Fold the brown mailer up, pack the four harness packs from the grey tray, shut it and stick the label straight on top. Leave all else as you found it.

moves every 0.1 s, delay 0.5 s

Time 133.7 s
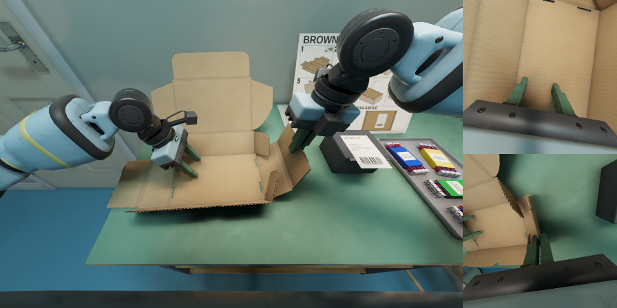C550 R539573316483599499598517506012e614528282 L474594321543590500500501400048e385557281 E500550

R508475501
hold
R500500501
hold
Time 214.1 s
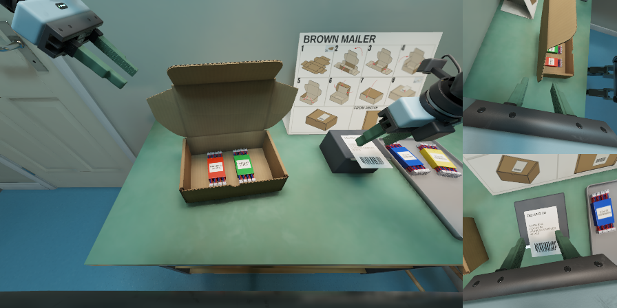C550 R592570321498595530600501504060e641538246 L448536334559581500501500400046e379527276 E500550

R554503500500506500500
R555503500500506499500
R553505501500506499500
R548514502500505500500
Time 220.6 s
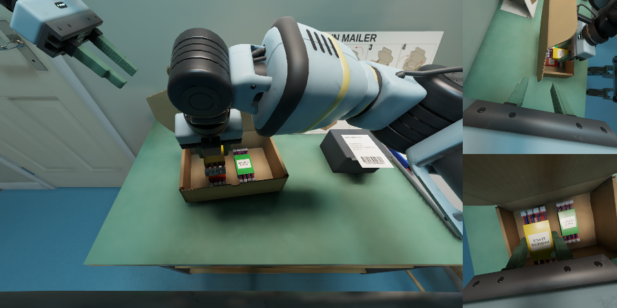C550 R489574315496596529599500513046e568533300 L448535334559581500501500400046e379527276 E500550

R500533507
R500524505e502510500
R500519502
R500517501
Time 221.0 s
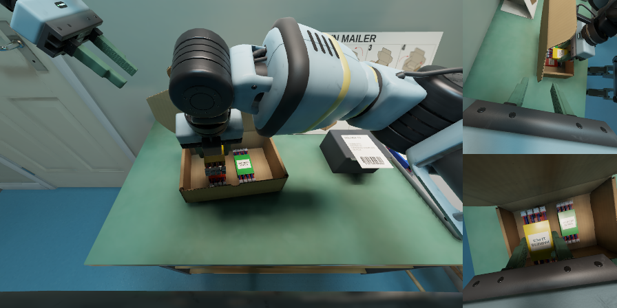C550 R489575316496596529599500513046e568533300 L448535334559581500501500400046e379527276 E500550

R500511501
hold
hold
hold
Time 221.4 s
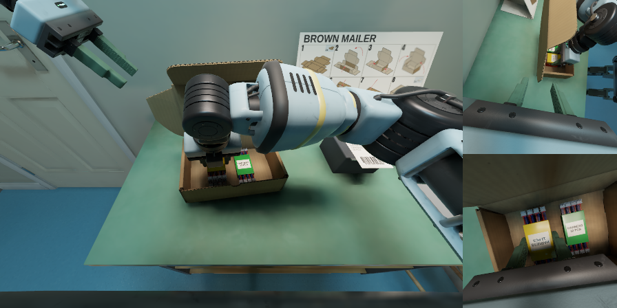C550 R489588318496596529599500513046e568540300 L448535334559581500501500400046e379527276 E500550

R500499500500500500510
R500499500500500500514
R500499500
R500495499
R501477496
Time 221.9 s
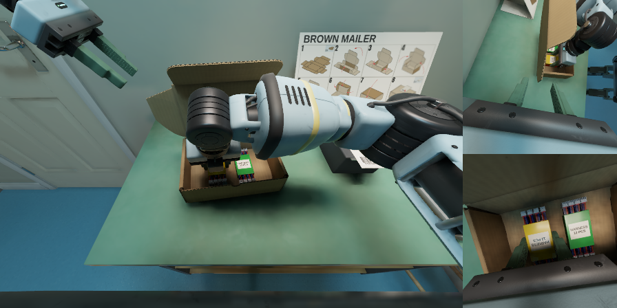C550 R489592318496596529599500513046e569543300 L448536334559581500501500400046e379527276 E500550

R504459492
R516455493
R529464496e526480496
R542479500e538488493
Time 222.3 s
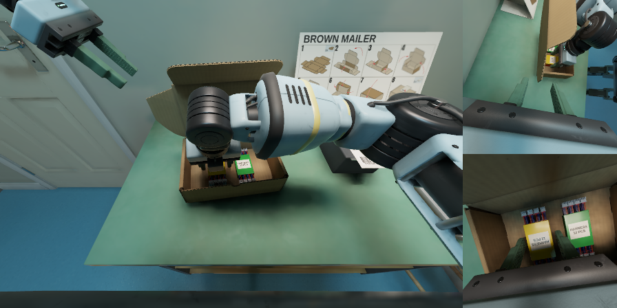C550 R489591318496596529599500513060e569542300 L448536334559581500501500400046e379527276 E500550

R549491502e548497489
R553496504
R553498504
R553500504
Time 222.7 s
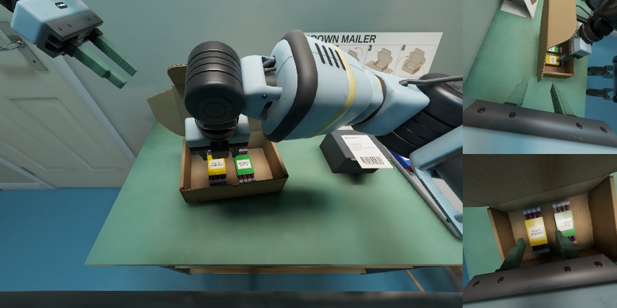C550 R494575316496596529599500513060e571536300 L448535334559581500501500400046e379527276 E500550

R553498505500501500500
R552498505
R552498504e540501471
R552499504e539501468
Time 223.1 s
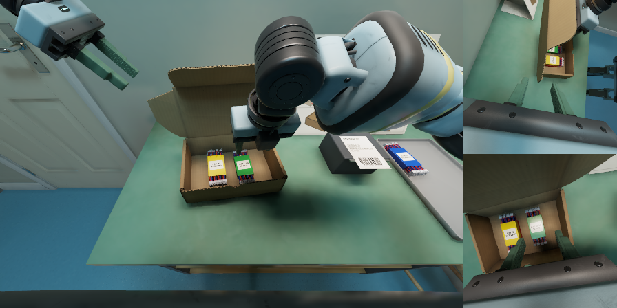C550 R519572317496596529599501513060e596535293 L448537334559581500501500400046e379527276 E500550

R552499504e536502466
R553500503
R553501503
R552502502
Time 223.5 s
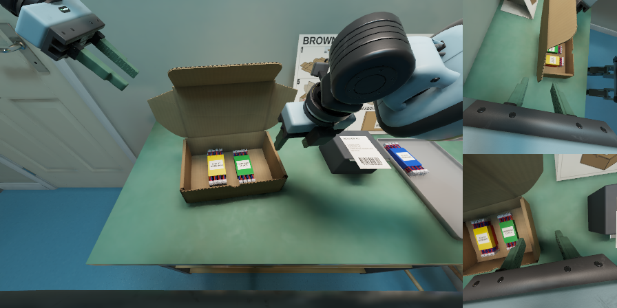C550 R539571319496596529599501512060e611537285 L448537334559581500501500400046e379527276 E500550

R552502502
R553503502500501500500
R553503503500501500503
R553502503
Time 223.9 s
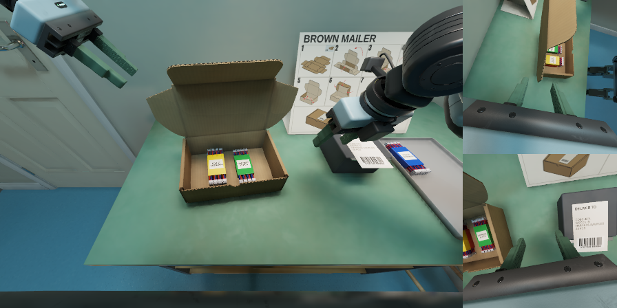C550 R565570320496596529599501513060e631537265 L448535334559581500501500400046e379527276 E500550

R552502502e511498471
R552502502e509497473
R552503502
R552504502
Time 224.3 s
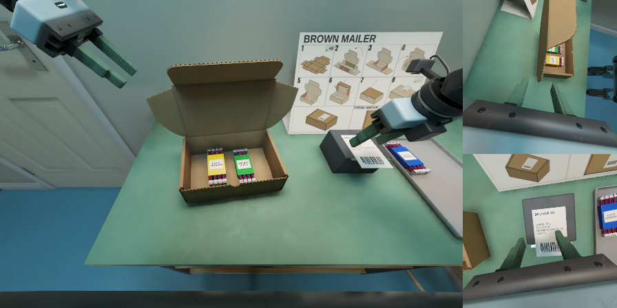C550 R585571321496596529599501512061e638539253 L448535334559581500501500400046e379527276 E500550

R552505503
R547514503
R540521503
R523516502
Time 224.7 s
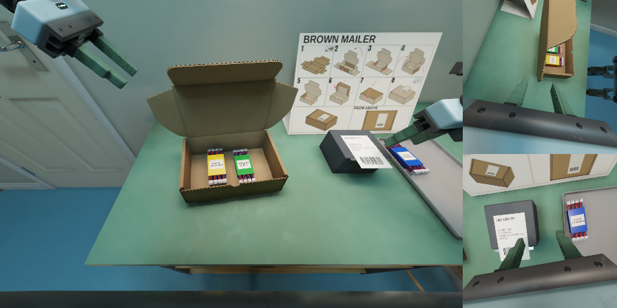C550 R609572322496596529599501512063e643539240 L448536334559581500501500400046e379527276 E500550

hold
R500500500
R499499500501501500500
hold
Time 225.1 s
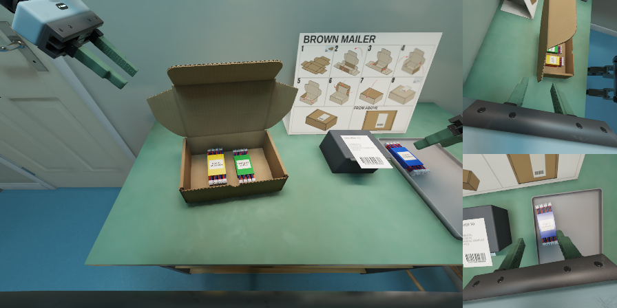C550 R630577323496596529599501512063e645540233 L448536334559581500501500400046e379527276 E500550

hold
hold
hold
hold
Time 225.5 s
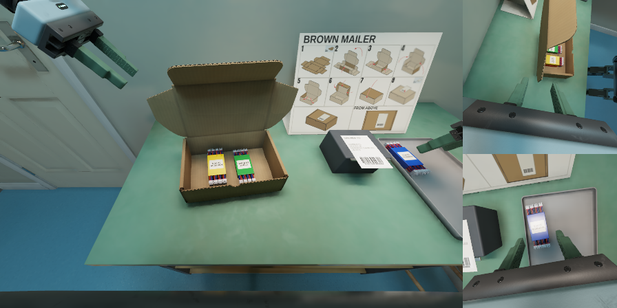C550 R634579323496596529599500511063e645540232 L448536334559581500501500400046e379527276 E500550

R499500501
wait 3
R498515506
R495530511
R496531511499501500500
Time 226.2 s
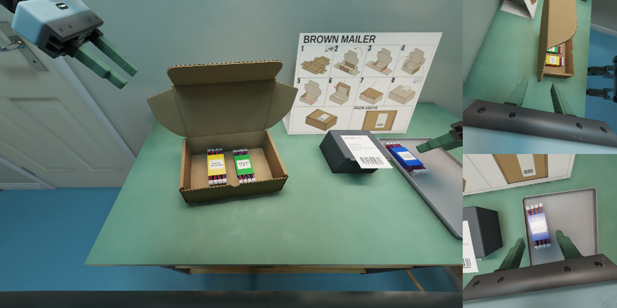C550 R634579324496595529599500511063e645540232 L448536334559581500501500400046e379527276 E500550

R498523508
R499519506
R499518505
R500511504
R500510501500500499478
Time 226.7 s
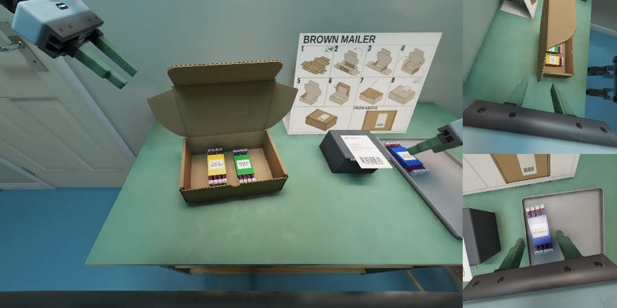C550 R633586326496596529599500511063e645541234 L448536334559581500501500400046e379527276 E500550

R500510501
hold
hold
hold
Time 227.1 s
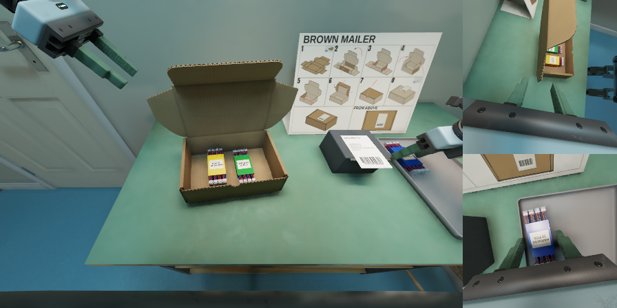C550 R632594329496595530599501510063e644543237 L448536334559581500501500400046e379527277 E500550

R503509501499500498492
hold
hold
R503486500
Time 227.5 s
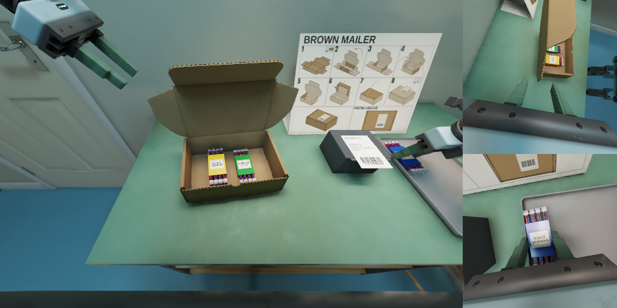C550 R632594329495595530599502510047e644543237 L448536334559581500501500400046e380527276 E500550

R500464500
R483455500e499490506
R467461498500499500500e498490509
R457474498
